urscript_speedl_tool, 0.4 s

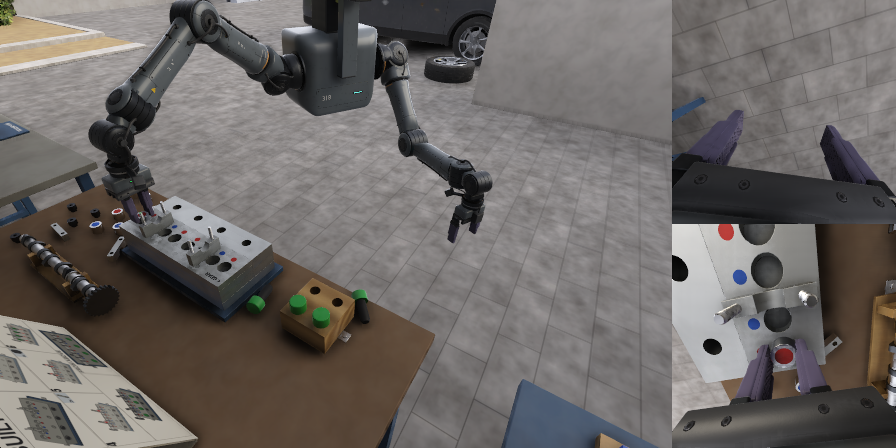R -494 549 746, 0 100 0, -56 0 -83, 29. L 456 794 979, 0 100 0, 86 0 50, 94. Base. Camera 1526, 1 61 79, 100 -1 0

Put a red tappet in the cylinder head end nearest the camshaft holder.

speedl(in_tool([0.000, 0.000, 0.022, 0.00, 0.00, 0.00]), a=5) # right
rq_move(145) # right
speedl(in_tool([0.000, 0.000, 0.000, 0.00, 0.00, 0.00]), a=5) # left
rq_move(0) # left
set_base([0.000, 0.000, 0.000])
